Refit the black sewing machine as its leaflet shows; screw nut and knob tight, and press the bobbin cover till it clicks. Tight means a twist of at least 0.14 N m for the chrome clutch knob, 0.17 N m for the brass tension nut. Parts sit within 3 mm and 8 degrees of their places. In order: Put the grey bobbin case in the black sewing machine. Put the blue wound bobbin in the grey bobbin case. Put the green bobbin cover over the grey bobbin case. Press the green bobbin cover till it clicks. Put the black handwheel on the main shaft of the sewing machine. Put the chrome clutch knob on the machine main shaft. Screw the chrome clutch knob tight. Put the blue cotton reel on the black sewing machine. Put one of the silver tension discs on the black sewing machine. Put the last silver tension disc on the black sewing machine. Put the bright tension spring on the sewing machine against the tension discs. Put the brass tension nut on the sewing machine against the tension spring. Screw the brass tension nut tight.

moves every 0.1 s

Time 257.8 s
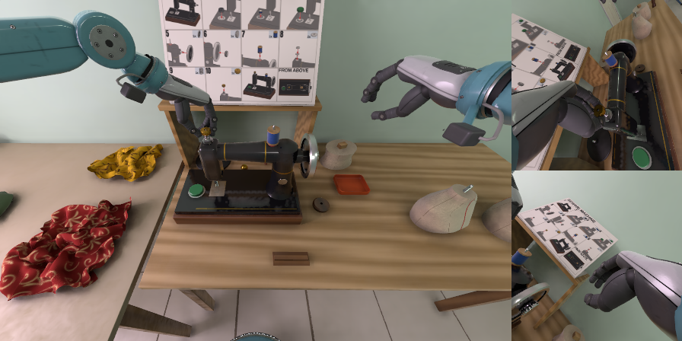C546 R561544338482582555475442578022t515528624i523565626m507565625e634533249 L468565346499600499419498442003t515458621i524428628m505451620e397517283 E500546

L502495494501512499500
Lt502487494m501500500
hold
L502495493
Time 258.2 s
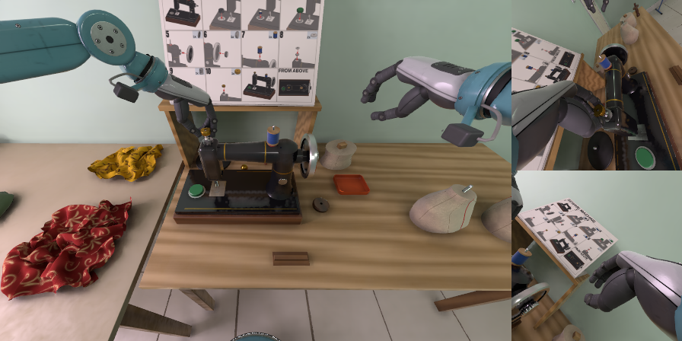C546 R561544338482582555475442578022t515528624i523565626m507565625e634533250 L468565346499600500414499449003t516458621i526429628m505451620e397518284 E500546

L502495493500502499500
L502495492500507499500
L502495492500513499500
L502494492500517499500
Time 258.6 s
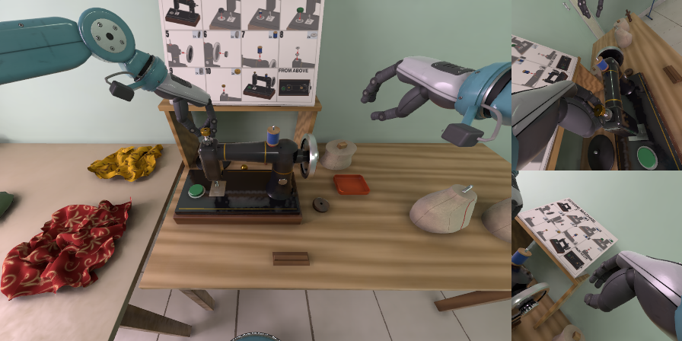C546 R561544338482582555475442578022t515528624i523565626m507565625e634533249 L468565346499600500409499458002t516458621i525428628m505452620e397520285 E500546

L502494491500517499500
L502494491500512499500
L502494490500507500500
hold
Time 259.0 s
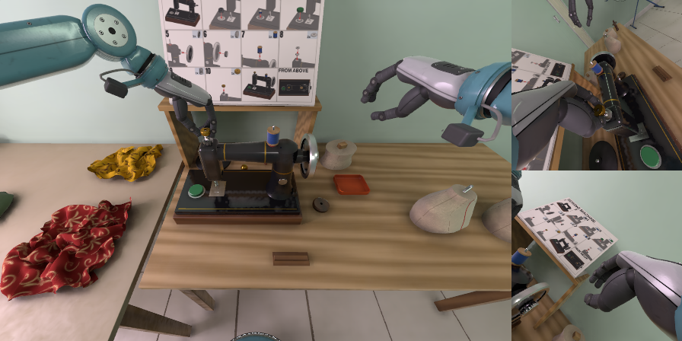C546 R561544338482582555475442578022t515528624i523565626m507565625e634533249 L468565347499600500405499469003t517458621i525428628m505452620e399522287 E500546

hold
L501494489499507499500
L501494489499512499500
L501494489499515499500
